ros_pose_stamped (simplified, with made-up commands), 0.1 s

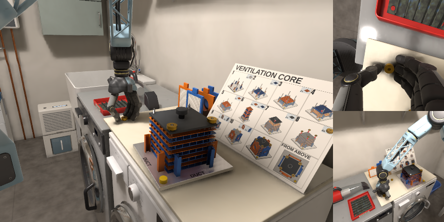R 647 194 36, 0 0 -100, 99 -11 0, 34, tips 0 -29 176, 30 27 178, 0 28 178, -30 27 178. Base. Camera 92 -519 402, 71 60 -36, 65 -76 3
pose: {position: {x: 0.6465, y: 0.1938, z: 0.0355}, orientation: {x: 0.745, y: 0.667, z: 0.000, w: 0.001}}
gripper: {position: 0.0339}
thumb: {thumb_x: 0.0000, thumb_y: -0.0293, thumb_z: 0.1757}
index: {index_x: 0.0303, index_y: 0.0269, index_z: 0.1780}
middle: {middle_x: 0.0000, middle_y: 0.0279, middle_z: 0.1779}
ring: {ring_x: -0.0303, ring_y: 0.0271, ring_z: 0.1778}
base: {forward: 0.0000, left: 0.0000, turn_left: 0.000}

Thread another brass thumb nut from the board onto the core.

pose: {position: {x: 0.6467, y: 0.1939, z: 0.0346}, orientation: {x: 0.745, y: 0.667, z: 0.001, w: 0.002}}
gripper: {position: 0.0242}
thumb: {thumb_x: 0.0000, thumb_y: -0.0243, thumb_z: 0.1757}
index: {index_x: 0.0303, index_y: 0.0219, index_z: 0.1780}
middle: {middle_x: 0.0000, middle_y: 0.0209, middle_z: 0.1779}
ring: {ring_x: -0.0303, ring_y: 0.0211, ring_z: 0.1778}
base: {forward: 0.0001, left: -0.0001, turn_left: 0.000}
